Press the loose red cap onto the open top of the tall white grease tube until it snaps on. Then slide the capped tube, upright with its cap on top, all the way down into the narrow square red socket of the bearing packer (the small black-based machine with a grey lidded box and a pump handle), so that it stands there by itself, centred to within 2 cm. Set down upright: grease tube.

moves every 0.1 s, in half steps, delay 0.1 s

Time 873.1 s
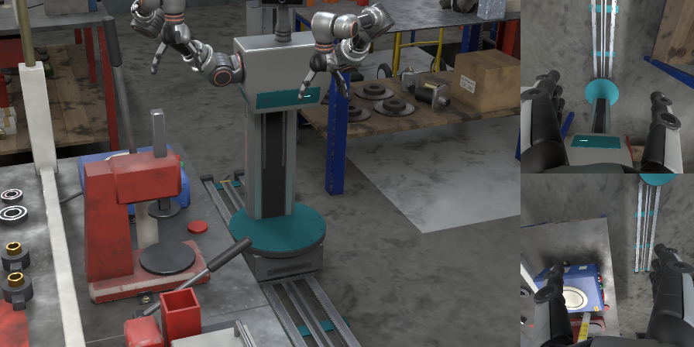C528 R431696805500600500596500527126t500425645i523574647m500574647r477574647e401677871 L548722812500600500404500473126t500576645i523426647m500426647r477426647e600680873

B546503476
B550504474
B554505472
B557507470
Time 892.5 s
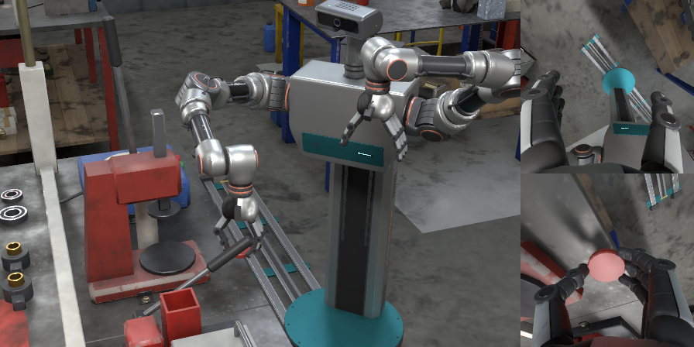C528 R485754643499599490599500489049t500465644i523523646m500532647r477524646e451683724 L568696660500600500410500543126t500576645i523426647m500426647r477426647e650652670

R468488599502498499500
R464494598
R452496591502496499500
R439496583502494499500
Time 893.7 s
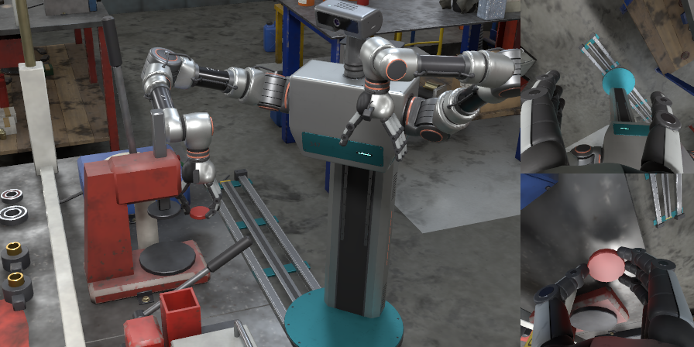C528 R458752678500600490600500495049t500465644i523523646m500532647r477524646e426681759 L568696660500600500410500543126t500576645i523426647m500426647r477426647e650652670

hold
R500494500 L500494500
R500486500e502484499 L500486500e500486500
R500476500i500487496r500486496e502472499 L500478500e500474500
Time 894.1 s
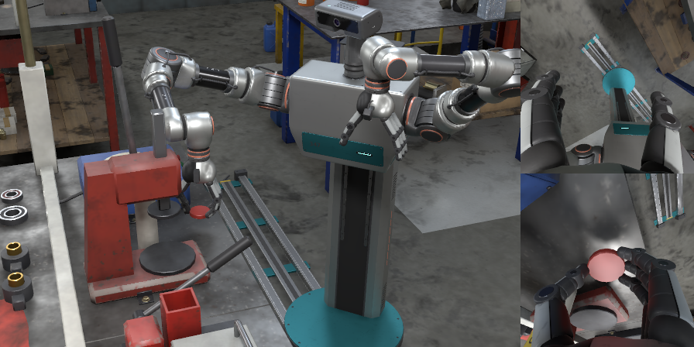C528 R458750678499600490600500495049t500465644i523523646m500532647r477524646e426679759 L568694660500600500410500543126t500576645i523426647m500426647r477426647e649651670

R500468500e500466500 L501470502e500466500
R500462500e500462500 L501462502e500462500
R500454500e500458500 L500452500e500458500
R500448500e501456502 L500448500e498456501
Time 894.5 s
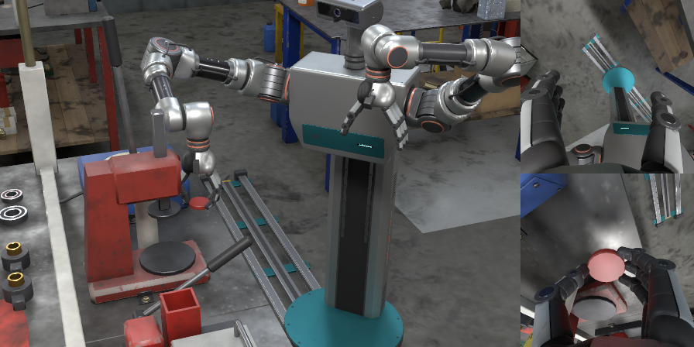C528 R458742678499600490600500495049t500465644i523523646m500532647r477524646e426671759 L568685660500600500410500543126t500576645i523426647m500426647r477426647e649643670

R500452500e501456502 L500452500e498456501
R500458500e500456500 L500458500e500458500
R500460500e500458500 L500460500e500458500
R500458500e500458500 L500460500e500458500
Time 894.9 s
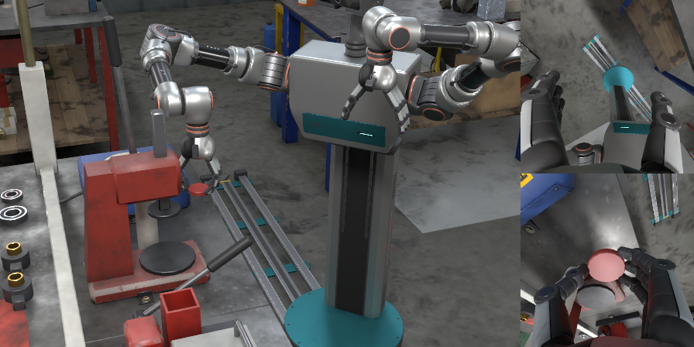C528 R458732678499600490600500495049t500465644i523523646m500532647r477524646e426661760 L568675660500600500410500543126t500576645i523426647m500426647r477426647e649633670

R500458500e500458500 L500458500e500458500
R500458500e500458500 L500456500e500458500
R500460500e500460500 L500460500e500460500
R500458500e500460500 L500460500e500460500
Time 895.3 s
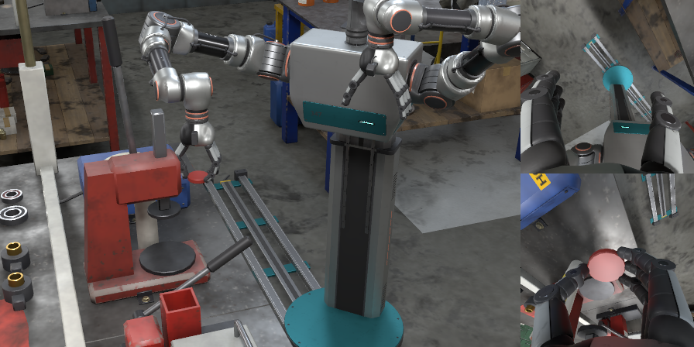C528 R458722678499600490600500495049t500465644i523523646m500532647r477524646e426652760 L568666660500600500410500543126t500576645i523426647m500426647r477426647e649624670

R500460500e500460500 L500460500e500460500
R500460500e500458500 L500458500e500460500
R500462500e500460500 L500462500e500460500
R500460500e500460500 L500460500e500460500
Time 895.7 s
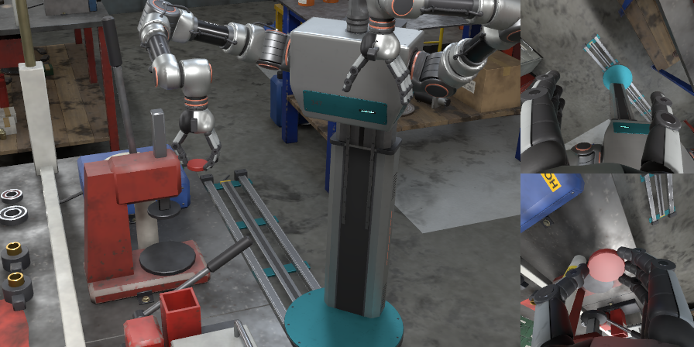C528 R458713678499600490600500495049t500465644i523523646m500532647r477524646e426643760 L568657660500600500410500543126t500576645i523426647m500426647r477426647e649615670

R500462500e500460500 L500462500e500460500
R500462500e500460500 L500462500e500460500
R502460499e500462500 L500462500e500460500
R500458500e500460500 L500460500e500460500
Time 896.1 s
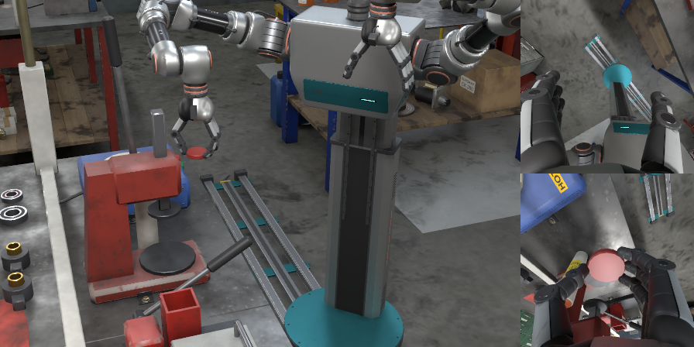C528 R458705678499600490600500495049t500465644i523523646m500532647r477524646e426634759 L568648660500600500410500543126t500576645i523426647m500426647r477426647e649606670

R500460500e500460500 L500460500e500460500
R500462500e500460500 L500460500e499460498
R500458500e500458500 L500458500e500458500
R499458498e500458500 L500460500e500458500
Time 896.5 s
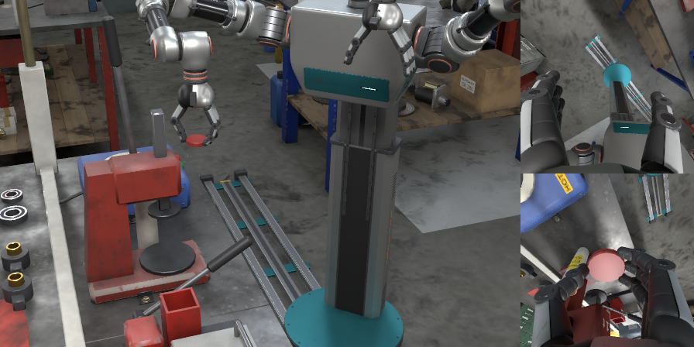C528 R458696678499600490600500495049t500465644i523523646m500532647r477524646e426625760 L568639660500600500410500543126t500576645i523426647m500426647r477426647e649597670

R500464500e499462498 L500466500e499460498
R500474500e499466498 L500474500e501466498
R500484500e500478500 L500482500e501478498
Re500492500 Le500492500
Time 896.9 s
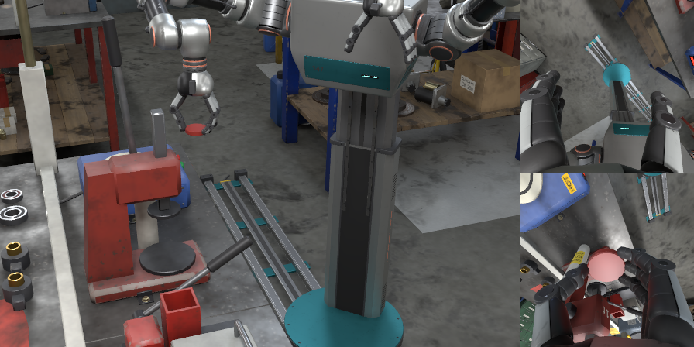C528 R458690678499600490600500495049t500465644i523523646m500532647r477524646e426618759 L568633660500600500410500543126t500576645i523426647m500426647r477426647e650590670

hold
hold
Rt500531491i500486495m500475493
hold
R498500499
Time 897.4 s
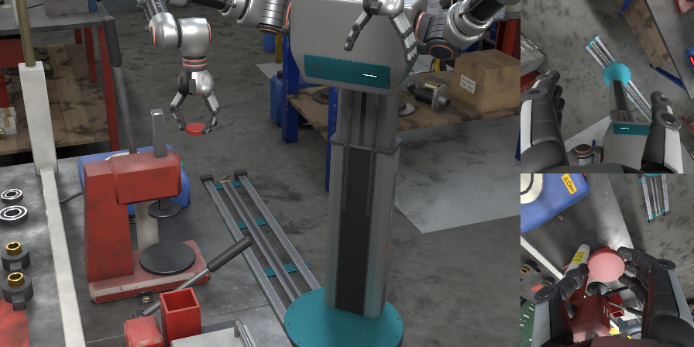C528 R458690678499600490600500495049t500465644i523522645m500532647r477524646e426618759 L568633660500600500410500543126t500576645i523426647m500426647r477426647e650590670

R486502489500498500500
R469506480500496500500
R449514467501494498500
R430518454501492498500
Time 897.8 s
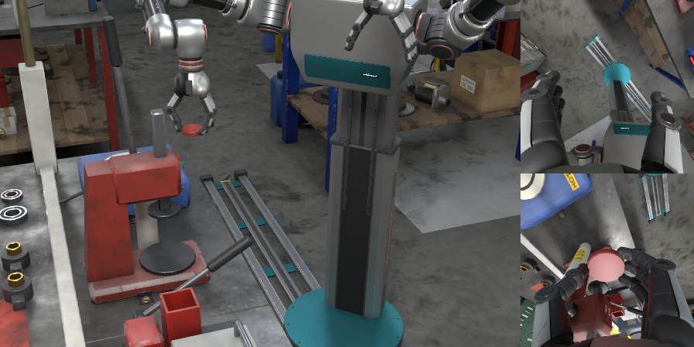C528 R453690675500600491600500497049t500465644i523522645m500532647r477523646e426620757 L568633660500600500410500543126t500576645i523426647m500426647r477426647e649590670

R422520446500492500500
R421522444500492500500
R427520442500492500500
R437516441
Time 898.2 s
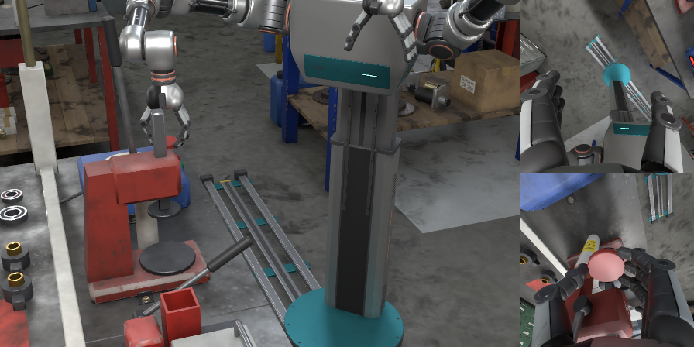C528 R436695663503600492600498503049t500465644i523522645m500532647r477523646e428628748 L568633660500600500410500543126t500576645i523426647m500426647r477426647e649590670

R455512453
R471510465
R480506475
R486502479
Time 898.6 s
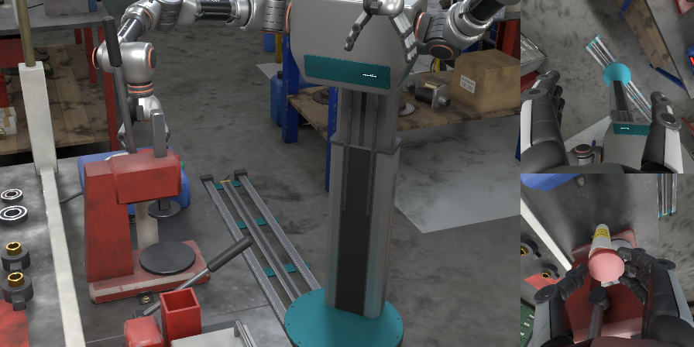C528 R427698653503600492600498504049t500464644i523522645m500532647r477523646e432632740 L568633660500600500410500543126t500576645i523426647m500426647r477426647e649590670

R492502488
hold
hold
hold
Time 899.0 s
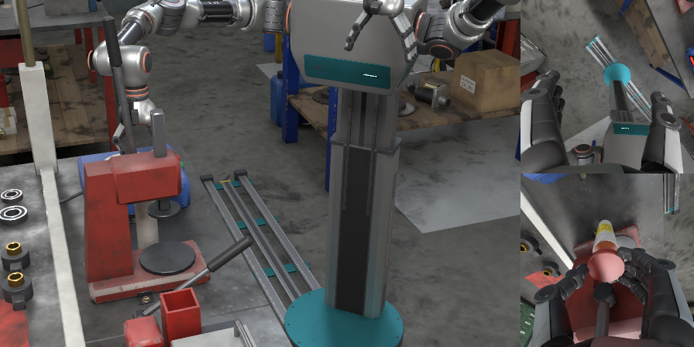C528 R426698651502600492600498504049t500465644i523522645m500532647r477523646e433633739 L568633660500600500410500543126t500576645i523426647m500426647r477426647e649590670

R499512498500484500500
R499524498500470500500
R499530498500466500500
R498532499500468500500
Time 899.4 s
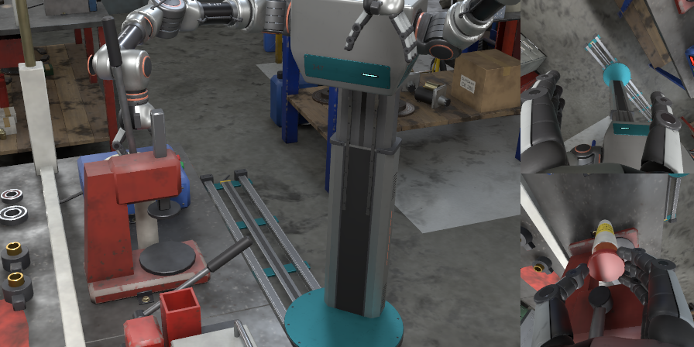C528 R426702651504600492598498522049t500465644i523522645m500532647r477523646e433636738 L568633660500600500410500543126t500576645i523426647m500426647r477426647e649590670

R499530498500480500500
R500526500
R501520502
R501516502
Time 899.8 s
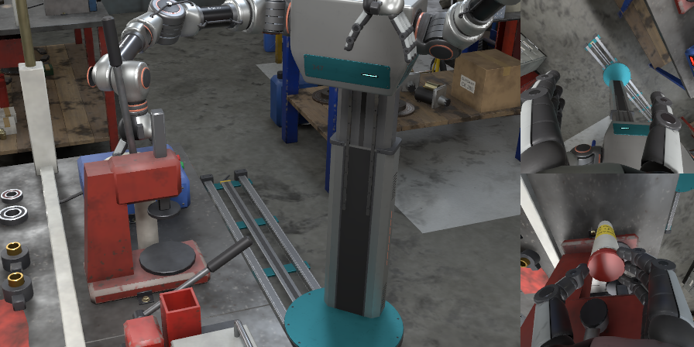C528 R426708651504600493595498531049t500465644i523522645m500532647r477523646e433639737 L568633660500600500410500543126t500576645i523426647m500426647r477426647e649590670

R500514500
R500512500
R500508500
R500508500500500500500
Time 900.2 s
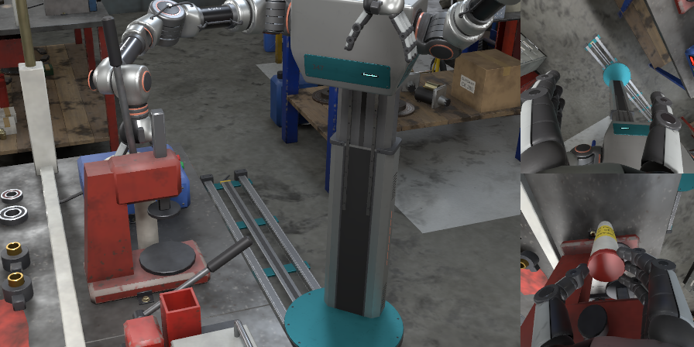C528 R426710651504600492595498531049t500464644i523522645m500532647r477523646e433640737 L568633660500600500410500543126t500576645i523426647m500426647r477426647e649590670

hold
hold
R498510499
R498512501
R500514500
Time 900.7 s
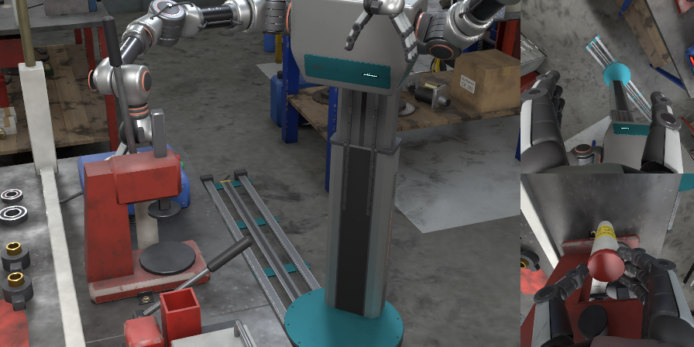C528 R426710651504600492595499531049t500464644i523522645m500532646r477523646e433640737 L568633660500600500410500543126t500576645i523426647m500426647r477426647e650590670

hold
R498516499
R498518499
R498520501e501500498
R498522501
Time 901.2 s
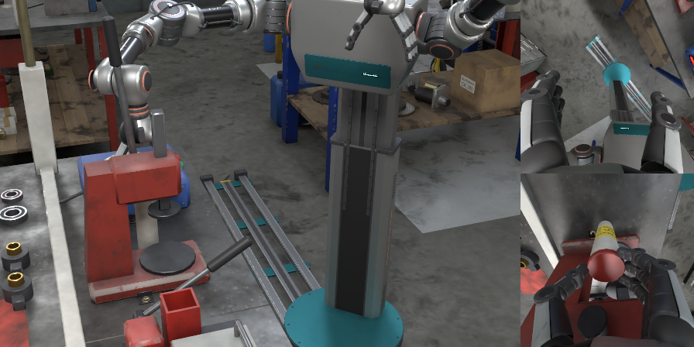C528 R426710651504600492595499531049t500464644i523522645m500532646r477523646e433640737 L569633660500600500410500543126t500576645i523426647m500426647r477426647e650590670

R498524499
Rt500532489i500488497m500479495
R497504497500500500500
R498504499
hold
